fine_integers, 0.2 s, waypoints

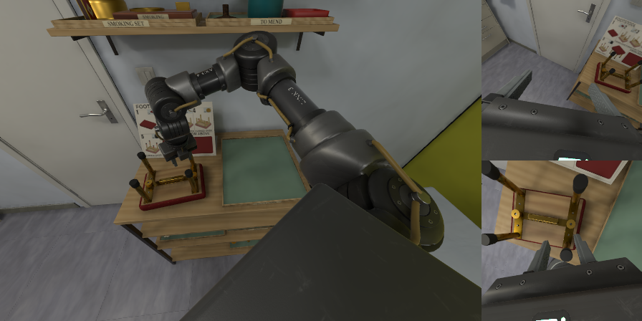R 585 -165 1043, 33 -3 -94, -7 -100 0, 47. L 470 393 1268, 79 -17 -58, -27 -96 -9, 110. Base. Head -41 46. Camera 107 -52 1489, 53 -45 -72, -66 -76 0
58498,-16547,104292,30776,-1131,5266,4678,46952,39334,126763,27227,-4396,14111,11000,0,0,0,-7150,8041

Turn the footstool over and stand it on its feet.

59176,-16543,103926,30792,-1130,5138,4678,47796,39345,126471,27269,-4392,13997,11000,2346,0,-2,-7135,8038
